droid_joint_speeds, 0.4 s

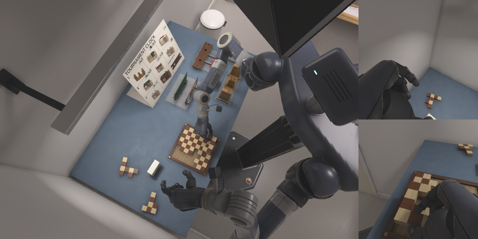R joints 84 63 -130 110 100 -38 -26, 267 -104 71, -41 38 -83, 66 75 1, 9, tips 14 30 124, 15 64 125, 7 45 62, -10 43 55, -22 42 51. L joints 29 80 -30 100 60 -102 71, 521 100 503, 13 -63 -77, -98 -20 0, 39, tips 15 -10 124, 16 -83 125, 6 -44 74, -10 -40 66, -22 -40 59. Torso joints 641. Base. Camera 538 155 1208, -11 -33 -94, -97 24 2

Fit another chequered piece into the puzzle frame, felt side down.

[0.04, -0.13, -0.12, -0.14, -0.01, 0.01, -0.20, 1.00, 0.000, 0.000, 0.000, 0.000, 0.000, 0.000, 0.000, 0.000, 0.000, 0.000, 0.000, 0.000, 0.000, 0.000, 0.000, 0.00, 0.00, 0.00, 0.00, 0.00, 0.00, 0.00, 0.60, 0.000, 0.000, 0.000, 0.000, 0.000, 0.000, 0.000, 0.000, 0.000, 0.000, 0.000, 0.000, 0.000, 0.000, 0.000, 0.000, 0.000, 0.000, 0.000]
